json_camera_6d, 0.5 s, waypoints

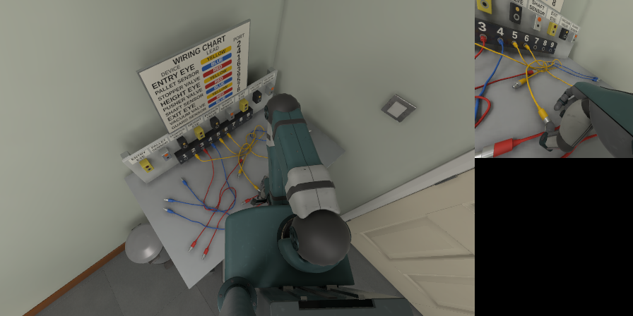R 108 149 965, -32 32 89, 28 -87 41, 16, tips 17 25 106, 17 69 108, 6 43 74. Camera 941, 0 -47 -88
{"arm": {"position": [0.108, 0.149, 0.965], "rotation": [-0.906, -0.379, -0.186, 0.280, -0.869, 0.408], "gripper": 0.016, "thumb": [0.017, 0.025, 0.106], "index": [0.017, 0.069, 0.108], "middle": [0.006, 0.043, 0.074]}}

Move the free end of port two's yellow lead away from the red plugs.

{"arm": {"position": [0.093, 0.146, 0.991], "rotation": [-0.916, -0.346, -0.204, 0.240, -0.879, 0.412], "gripper": 0.017, "thumb": [0.017, 0.025, 0.106], "index": [0.017, 0.069, 0.108], "middle": [0.006, 0.043, 0.074]}}
